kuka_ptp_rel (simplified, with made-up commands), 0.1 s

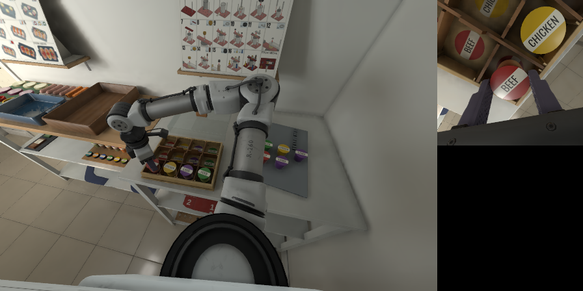R joints 18 108 -92 119 105 -80 152, 553 285 58, 0 0 -100, -79 -61 0, 48. Torso joints 606. Base. Camera 248 5 534, 65 4 -76, 6 -100 0

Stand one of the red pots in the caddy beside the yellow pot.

PTP_REL {A1 -0.08, A2 -0.11, A3 -0.17, A4 -0.03, A5 -0.14, A6 0.06, A7 0.05}
GRIP(63.7)
